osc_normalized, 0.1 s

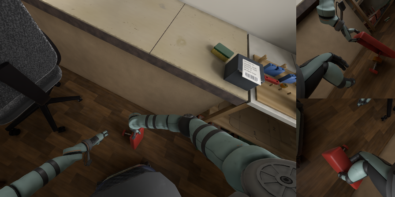R 424 -154 253, -48 -47 -74, 55 50 -67, 2, tips 15 28 103, 18 44 104, 2 42 102. L 461 68 269, 13 -23 -97, -49 83 -26, 35, tips 12 -15 104, 18 -63 105, 4 -63 105. Base. Head -22 36. Camera 318 -33 1056, 37 -30 -88, -33 -93 18

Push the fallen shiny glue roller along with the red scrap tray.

[0.010, 0.003, 0.025, 0.002, -0.006, -0.020, 1.00, 0.000, 0.000, 0.000, 0.000, 0.000, 0.000, 0.000, 0.000, 0.000, 0.000, 0.000, 0.000, 0.000, 0.000, 0.000, 0.12, 0.000, 0.000, 0.000, 0.000, 0.000, 0.000, 0.000, 0.000, 0.000, 0.000, 0.000, 0.000, 0.000, 0.000]
